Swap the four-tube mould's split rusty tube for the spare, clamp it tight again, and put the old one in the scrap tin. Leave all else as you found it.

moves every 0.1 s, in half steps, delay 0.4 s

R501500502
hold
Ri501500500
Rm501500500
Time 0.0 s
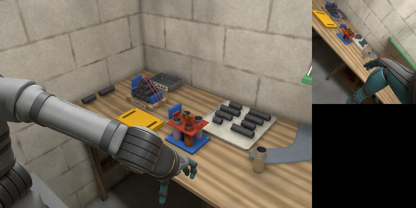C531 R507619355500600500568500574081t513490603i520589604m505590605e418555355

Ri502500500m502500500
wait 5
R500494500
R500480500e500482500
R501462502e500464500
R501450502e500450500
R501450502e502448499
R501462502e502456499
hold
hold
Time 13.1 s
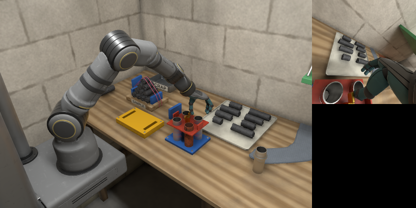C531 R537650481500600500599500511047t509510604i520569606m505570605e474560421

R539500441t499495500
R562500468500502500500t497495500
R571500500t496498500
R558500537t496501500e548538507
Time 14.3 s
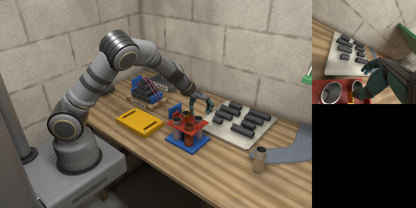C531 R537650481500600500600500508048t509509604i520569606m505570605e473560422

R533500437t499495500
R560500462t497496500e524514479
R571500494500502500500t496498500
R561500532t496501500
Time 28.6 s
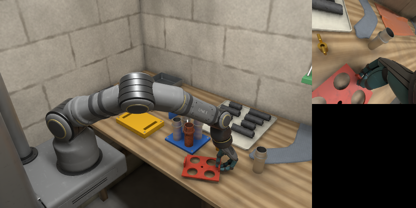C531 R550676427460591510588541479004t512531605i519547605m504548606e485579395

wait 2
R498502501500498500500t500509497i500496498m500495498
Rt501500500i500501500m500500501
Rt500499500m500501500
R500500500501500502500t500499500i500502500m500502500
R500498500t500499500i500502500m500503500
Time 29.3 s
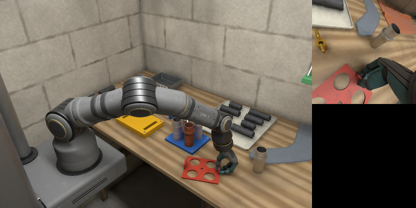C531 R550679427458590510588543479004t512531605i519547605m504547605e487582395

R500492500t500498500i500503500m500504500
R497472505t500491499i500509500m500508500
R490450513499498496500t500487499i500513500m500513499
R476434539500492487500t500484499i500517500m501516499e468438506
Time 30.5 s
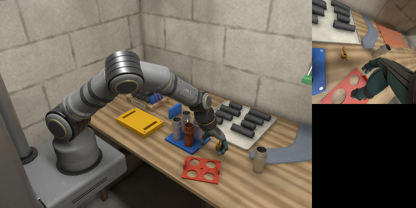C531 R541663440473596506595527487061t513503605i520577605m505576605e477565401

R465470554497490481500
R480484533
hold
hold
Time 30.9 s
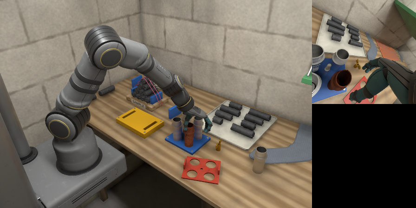C531 R530653457492600502600508498066t513500604i520579605m505578605e466553412

R500500500
hold
hold
hold
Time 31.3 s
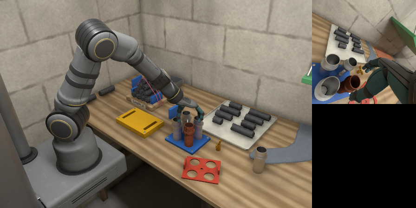C531 R525649465500600500600500502066t513500605i520579605m505578605e461551416

R502518499498498501500t500505500i500495500m500495500
R503536500
R503548500t500505500i500495500m500495500
R501544502t500505500i500495500m500495500
R500530500t500505500i500495500m500495500
Ri500495500m500495500
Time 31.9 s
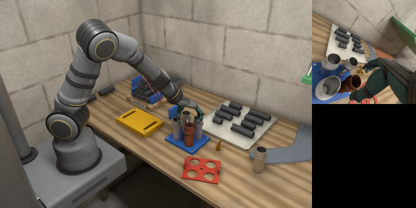C531 R525651465500600500600500503062t513502605i520576605m505576605e461551416

Rt500504500i500495500m500495500
Rt500504500i500495500m500495500
Rt500504500i500495500m500495500
Rt500504500i500495500m500495500
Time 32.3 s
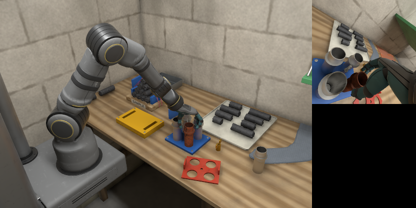C531 R525658465499600500600501503050t513508605i520570605m505570605e467554417

Rt500504500i500495500m500495500
Rt500504500i500495500m500495500
Rt500504500i500495500m500495500
Rt500499500i500495500m500498500
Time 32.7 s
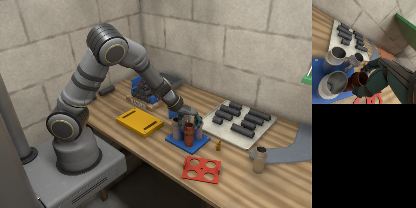C531 R525658465499600500600501503040t513512605i520565605m505564605e467555417

Rt500506499i500498499m500498499
Rt501513498i500496499m500496498
Rt501519496i499494498m500494498
Rt501517497m500493498
Rt501517496i499491498m500491497
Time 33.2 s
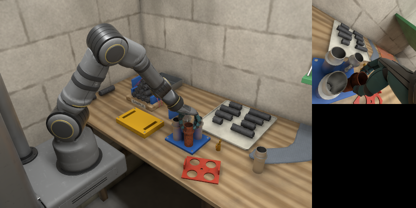C531 R525658465499600500600501503033t513514605i520559606m505560605e467554417

R500494500
R500470500t501513497i499492498m500492498
R500442500t501511498i499493499m499494499
R502414499
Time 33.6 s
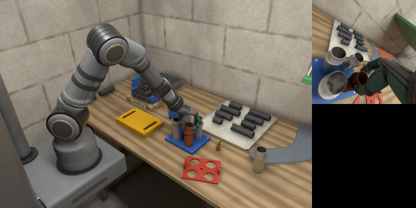C531 R525658465499600500600501503030t513517604i520560605m505560605e467555417

R501396502t501513498
R503388500t501514497i499492498m500493497
R501392502t501516497i499491498m500492497e433474492
R501410502t501517496
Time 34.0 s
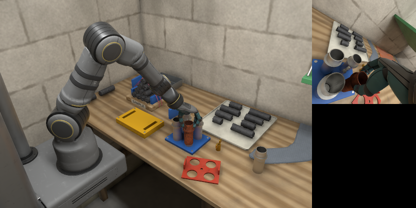C531 R525654465499600500600501503030t513516604i520559605m506559605e464552417

R498432501
R501458502
hold
hold
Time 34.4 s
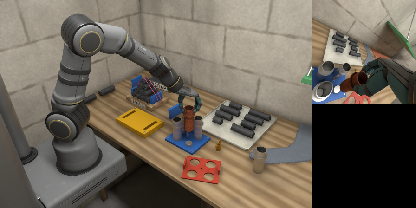C531 R525635465500600500600500503030t513516604i520559605m505559605e451546415

hold
hold
B502502500
B510509500
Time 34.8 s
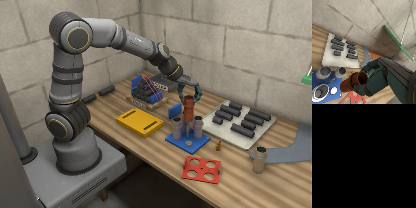C531 R525626465499600500600501503030t513516604i520559605m505559605e446545416

B521519500
B531529500
B538535500
B543539501
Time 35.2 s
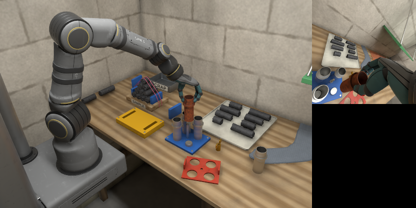C531 R525626465499600500600501503030t513516604i520559605m505559605e446545416

B544541501
B542540500
B538535500
R500498497 B531527500
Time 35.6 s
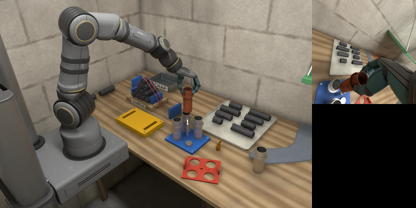C531 R526626484499600500600501503030t513516604i520559605m505559605e447545432

B521519500
B509509500
hold
hold
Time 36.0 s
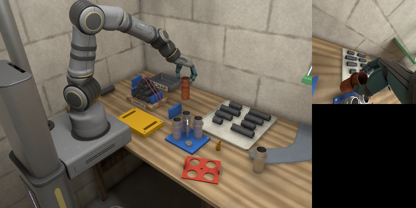C531 R526626509499600499600501503030t513516604i520559605m505559605e447545456

hold
hold
hold
hold
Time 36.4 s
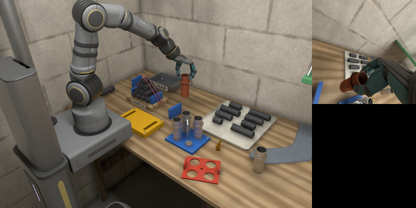C531 R526626513499600500600501503030t513516604i520559605m505559605e447545464

R495504525500490500500
R492510555500480500500
R485516590500470500500
R482520611500462500500
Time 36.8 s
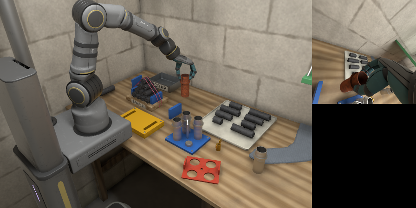C531 R526626513499600500600501503030t513516604i520559605m505559605e447545464

R478522622500456500500
R477522627503454500500
R476524629503454500500e573542530
R477524627503456500500e571548537
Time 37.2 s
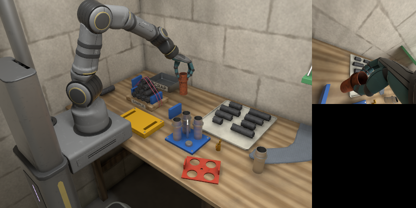C531 R524628523499600499599501515030t513516604i520559605m505559605e451546464

R476524626502456499500e567554545
R476522626502454499500
R477522627502454499500
R477522627503454500500
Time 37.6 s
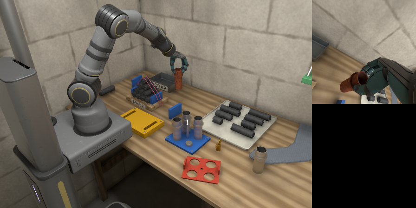C531 R520632546499600500591501542030t513516604i520559605m505559605e463552468

R477522627503454500500
R478522625502456499500
R480522618502458499500
R481524603502462499500
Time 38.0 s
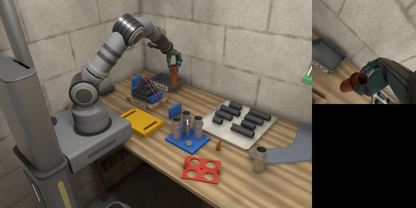C531 R516637568500600499576500565030t513516604i520559605m505559605e474562477

R487530574503472500500
R494534545503484500500
R498524520
hold
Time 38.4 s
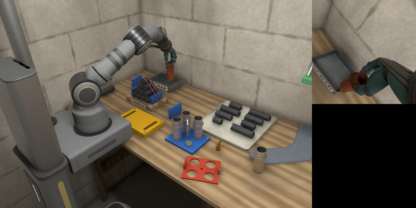C531 R512641589500600499557501582030t513516604i520559605m505559605e480575490

hold
hold
hold
R502498499500498500500
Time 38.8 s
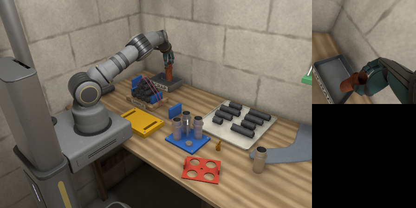C531 R510646597500600500549500587030t513516604i520559605m505559605e480585498

hold
hold
hold
R500520497
R500542497e508520506
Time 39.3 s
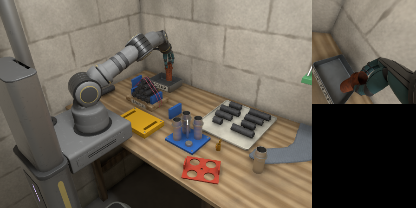C531 R510646597500600501548500588030t513516604i520559605m505559605e480585498

R499558498498500501500e508530506
R500560500
R500550500
R500536500
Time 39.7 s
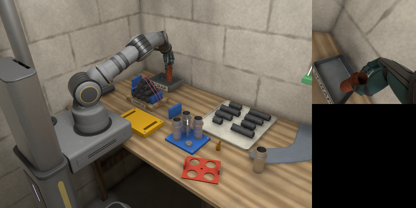C531 R510648597500600500548500588030t513516604i520559605m505559605e480585498

R502520499
R502508499
hold
hold
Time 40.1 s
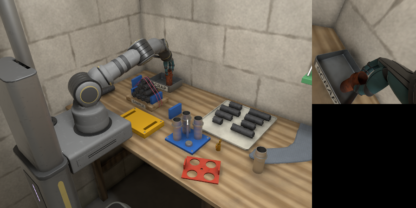C531 R510658597499600500548501588030t513516604i520559605m505559605e481590499

Rt501509499i499495499m500496499
Rt500499500i500499500m500499500
Ri500501500m500501500
Rt500499500i500502500m500502500
Rt500499500i500503500m500503500
Rt500498500i500503500m500503500
R502498499t500492500i500509500m500509500
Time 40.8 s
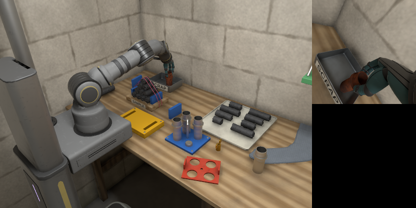C531 R510660597499600500548501588032t513515605i520560606m505559605e481592500

R502492499t500488500i500513500m500514500
R502472499t500487500i500514500m500515500
R499450498t500492500
R499440498
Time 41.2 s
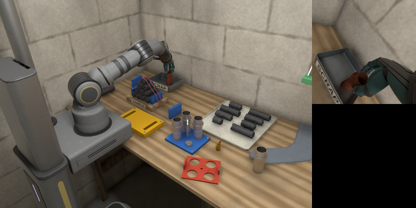C531 R510660597499600500548501588037t513513605i520563606m505563605e481592500

R499444498
R500462500
hold
hold
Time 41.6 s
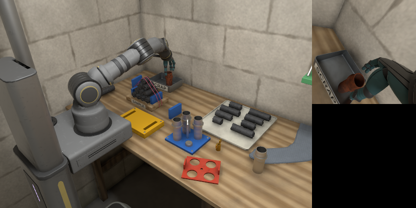C531 R510655597499600500548500588064t513500605i520577606m505578605e481590499

hold
hold
B497498500
B490491500
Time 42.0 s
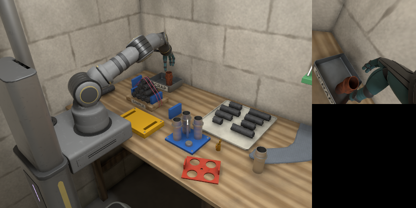C531 R510649597499600500548501588066t513500605i520578606m505579605e481587498

B479481500
R502496493501500502500 B469472500
R501494492 B461465500
B456461500
B454460500
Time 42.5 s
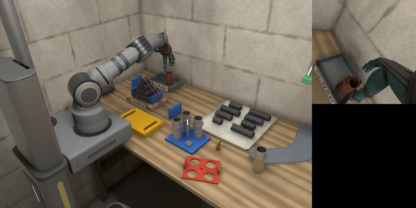C531 R510649596499600499548501588066t513500605i520578606m505579605e480587496

B456462500
B461466500
B468472500
B478480500
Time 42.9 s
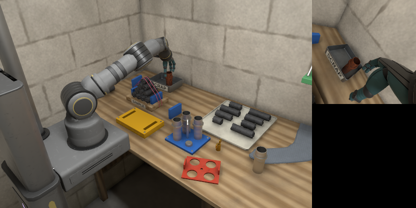C531 R509649574499600500548501588066t513500605i520578606m505579605e480587475

B489490500
hold
hold
hold
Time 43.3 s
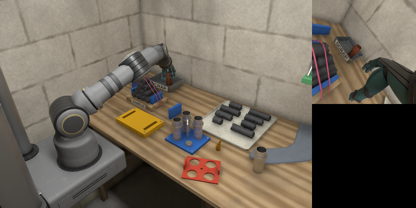C531 R508649551499600500548500588066t513500605i520578606m505579605e479587453

hold
R516498473500504500500
R532500449500510500500
R552502416500516500500
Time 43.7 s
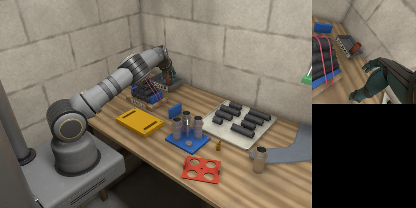C531 R508649548499600500548501588066t513500605i520578606m505579605e479587449

R563502396500518500500
R570502385500520500500e518460419
R573502382500522500500e515466419
R573502382500522500500
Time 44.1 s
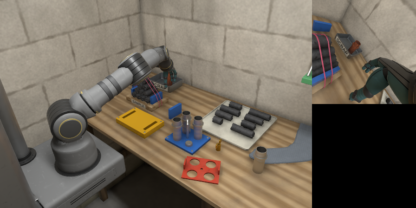C531 R510649545499600500550501587066t513500605i520578606m505579605e480585446

R573504382498522501500
R573504382498522501500
R573504382498522501500
R574502381499522498500e501488436
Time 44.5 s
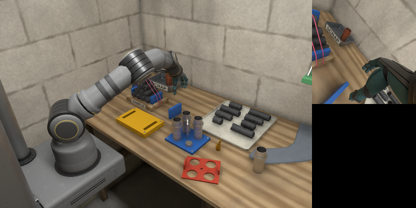C531 R522649526499600501560500580066t513500605i520578606m505579605e483578433

R573504382499522498500
R573502382499522498500
R573502382500522500500
R573502382500522500500
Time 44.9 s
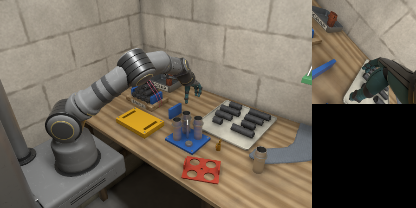C531 R535650506499600500570500572066t513500605i520578606m505579605e484573421

R573504382500522500500e503514445
R573504382500522500500e505518448
R573504382500522500500e505522451
R573502382499522498500e505524456
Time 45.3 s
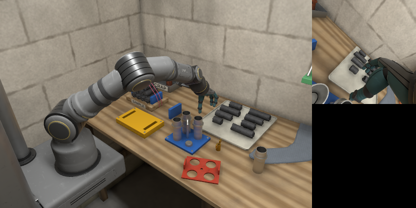C531 R548651485499600500579500562066t513500605i520578606m505579605e483572411

R573502382499522498500
R573502382499522498500
R571504384500522500500
R569504390500520500500
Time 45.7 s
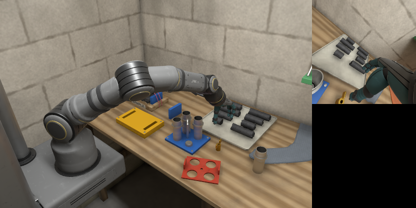C531 R560651464499600501586500551066t513500605i520578606m505579605e484575402

R563504401500520500500
R550502420499516498500
R536502440499512498500
R521500466
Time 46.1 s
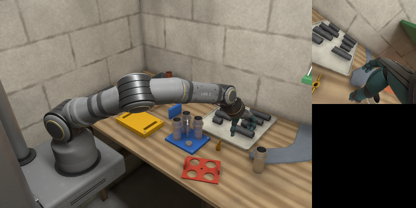C531 R573652444500600500592500539066t513500605i520578606m505579605e485580395

hold
hold
hold
hold
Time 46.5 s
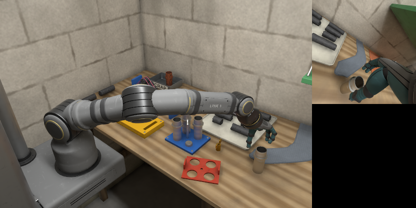C531 R583653429500600501596500529066t513500605i520578606m505579605e487586393

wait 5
R500498503
hold
hold
R498500501
hold
R500504500t500502500i500499500m500497500
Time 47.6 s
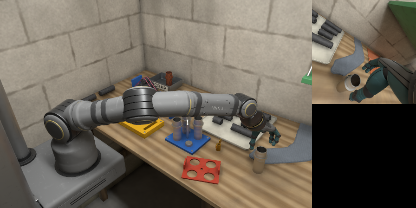C531 R584652427500600500596500528066t513500605i520578606m505579605e487587393

R501518502498500501500t500504500i500496500m500495500
R503534503e508522501
R504544505t500504500i500496500m500495500
R504542505t500504500i500496500m500495500
R503528503t500504500m500495500
R500514503t500504500i500496500m500495500
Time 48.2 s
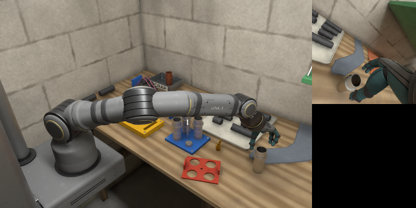C531 R584653427500600500596500528063t513501605i520577606m505576605e488587393

Rt500504500i500496500m500495500
Rt500504500i500496500m500495500
Rt500504500i500496500m500495500
Rt500504500i500495500m500495500
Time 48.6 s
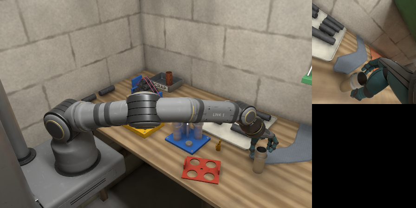C531 R585660428499600500596501528053t513506605i520572606m505570605e489591393

Rt500504500i500495500m500495500
Rt500504500i500495500m500495500
Rt500504500i500494500m500495500
Rt500504500i500494500m500495500
